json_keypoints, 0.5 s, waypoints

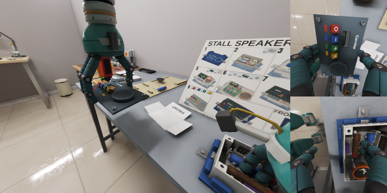R 314 -50 38, 0 0 -100, 98 -18 0, 112, tips 0 -65 145, 12 64 146, -12 64 146. L 335 269 136, 0 1 -100, 99 -17 0, 97, tips 0 58 146, 12 -56 147, -12 -57 147. Base. Head 35 28. Camera 183 52 245, 72 51 -47, 57 -82 0
{"right": {"points": [314.9, -49.8, 157.6, 249.6, -38.0, 37.9, 379.3, -61.8, 37.4], "thumb": [0.0, -65.1, 145.3], "index": [11.5, 63.9, 146.5], "middle": [-11.5, 63.9, 146.5]}, "left": {"points": [335.6, 267.6, 256.0, 393.1, 258.7, 135.9, 277.7, 278.4, 136.2], "thumb": [0.0, 57.6, 146.0], "index": [11.5, -56.5, 146.7], "middle": [-11.5, -56.6, 146.8]}, "base": [0.0, 0.0, 0.000], "head": [0.610, 0.487]}

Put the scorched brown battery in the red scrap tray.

{"right": {"points": [308.0, -47.8, 145.0, 243.4, -36.8, 24.8, 373.2, -60.6, 25.3], "thumb": [0.0, -64.9, 145.3], "index": [11.5, 64.4, 146.4], "middle": [-11.5, 64.4, 146.4]}, "left": {"points": [335.5, 267.7, 256.6, 385.7, 260.0, 136.5, 285.0, 277.2, 136.7], "thumb": [0.0, 13.4, 140.0], "index": [11.5, -19.5, 143.7], "middle": [-11.5, -20.8, 144.7]}}
